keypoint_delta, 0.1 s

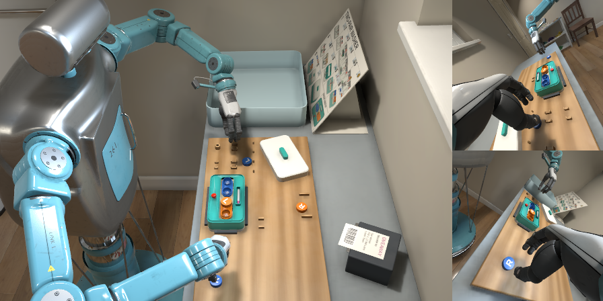R -71 974 627, -1 100 0, 29 0 96, 40, tips 15 19 124, 24 74 125, 6 74 125. L -35 937 1082, -1 97 -24, -38 22 90, 33, tips 15 -23 125, 24 -71 125, 6 -71 125. Base. Camera 1067, -3 68 73, 100 5 0

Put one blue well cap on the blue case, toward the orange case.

R493530501500500495502500504t500500500i500500500m500500500 L500500500498501504502499496t500500500i500500500m500500500 B500500500
